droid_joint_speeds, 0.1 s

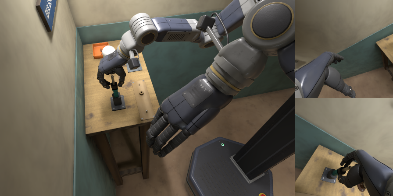R joints 60 38 -59 89 18 -74 27, 546 -372 118, 0 0 -100, 92 -39 -1, 28, tips 15 25 124, 24 68 125, 6 68 125, -10 41 59, -22 41 54. L joints 6 82 -78 93 45 -98 79, 492 -50 274, 0 0 -100, -100 0 0, 96, tips 15 12 123, 21 -106 124, 4 -106 125, -13 -107 122, -28 -104 102. Torso joints 692. Base. Camera 628 101 619, -26 -57 -78, -91 42 0

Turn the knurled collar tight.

[0.25, 0.37, -0.01, -0.46, 1.74, 0.28, -2.36, 0.71, 0.000, 0.000, 0.000, 0.000, 0.000, 0.000, 0.000, 0.000, 0.000, 0.000, 0.000, 0.000, 0.000, 0.000, 0.000, 0.00, 0.00, 0.00, -0.01, 0.00, 0.00, -0.01, 0.00, 0.000, 0.000, 0.000, 0.000, 0.000, 0.000, 0.000, 0.000, 0.000, 0.000, 0.000, 0.000, 0.000, 0.000, 0.000, 0.000, 0.000, 0.000, 0.00]
